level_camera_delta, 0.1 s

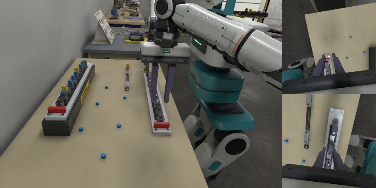R 74 394 984, 0 100 -1, 100 0 5, 29. L 74 292 538, 0 100 0, -100 0 -5, 29. Base. Camera 479, 2 46 89, 100 -5 0

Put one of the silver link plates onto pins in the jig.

R463485507500500500509 L500500500 B500500500
